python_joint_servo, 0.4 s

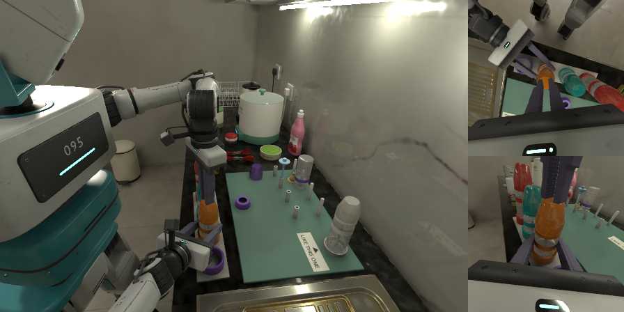R joints 86 26 -127 115 -49 -20 -54, 378 120 57, 21 90 -37, 97 -23 -1, 53. L joints 98 37 -84 116 -80 96 -60, 377 121 166, 1 0 -100, -64 77 0, 14. Torso joints 385. Base. Camera 498 -359 589, -9 86 -51, 99 12 3
right.servo_j([1.510, 0.453, -2.212, 2.006, -0.847, -0.353, -0.936])
right.gripper.move(0.053)
left.servo_j([1.707, 0.640, -1.474, 2.029, -1.400, 1.683, -1.039])
left.gripper.move(0.014)
torso.move(0.385)
base.move(0.000, 0.000, 0.000)

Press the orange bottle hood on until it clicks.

right.servo_j([1.504, 0.458, -2.207, 2.010, -0.854, -0.354, -0.935])
right.gripper.move(0.074)
left.servo_j([1.726, 0.645, -1.456, 2.019, -1.371, 1.699, -1.017])
left.gripper.move(0.017)
torso.move(0.384)
